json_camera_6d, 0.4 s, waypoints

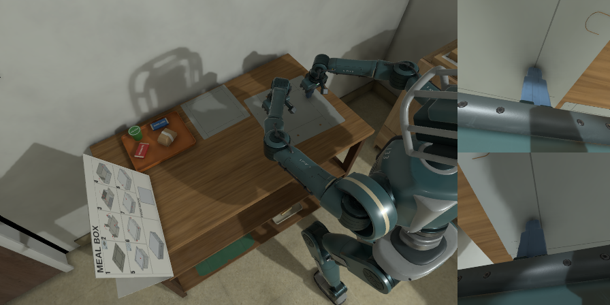R 374 -269 1413, 0 43 90, -86 45 -22, 0. L 199 -172 1365, -1 42 91, -86 46 -22, 0. Base. Camera 1075, -8 -55 -83
{"right": {"position": [0.374, -0.269, 1.413], "rotation": [0.502, 0.781, -0.372, -0.865, 0.452, -0.219], "gripper": 0.000}, "left": {"position": [0.199, -0.172, 1.365], "rotation": [0.510, 0.784, -0.353, -0.860, 0.459, -0.222], "gripper": 0.000}, "base": [0.000, 0.000, 0.000]}

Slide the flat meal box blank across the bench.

{"right": {"position": [0.391, -0.241, 1.398], "rotation": [0.497, 0.712, -0.495, -0.865, 0.451, -0.220], "gripper": 0.000}, "left": {"position": [0.215, -0.146, 1.349], "rotation": [0.504, 0.703, -0.502, -0.861, 0.457, -0.224], "gripper": 0.000}, "base": [0.000, 0.000, 0.000]}
